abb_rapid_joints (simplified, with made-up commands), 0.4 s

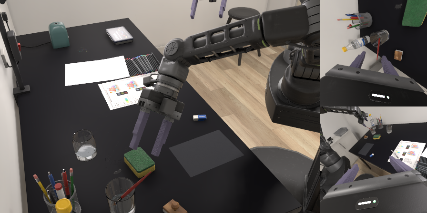R joints 59 32 66 100 9 69 96, 474 -95 292, -9 84 -54, 99 0 -16, 110. L joints -88 -27 -106 110 80 -68 -19, 426 631 199, 9 70 -71, -63 -51 -58, 58. Torso joints 499. Camera 163 1155 766, 31 -74 -60, -93 -38 -1
T_ROB_R: MoveAbsJ [58.8,31.8,65.6,100.3,9.2,68.8,96.2], v10, fine, tool0;
T_ROB_R: g_MoveTo 110.0;
T_ROB_L: MoveAbsJ [-87.7,-26.5,-106.3,109.7,80.4,-68.2,-18.9], v10, fine, tool0;
T_ROB_L: g_MoveTo 57.7;
Set_torso [498.8];

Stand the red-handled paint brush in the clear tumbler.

T_ROB_R: MoveAbsJ [58.8,31.8,65.6,100.3,9.3,68.8,96.3], v10, fine, tool0;
T_ROB_L: MoveAbsJ [-84.1,-21.7,-100.6,109.5,86.6,-68.9,-22.0], v100, fine, tool0;
T_ROB_L: g_MoveTo 69.7;
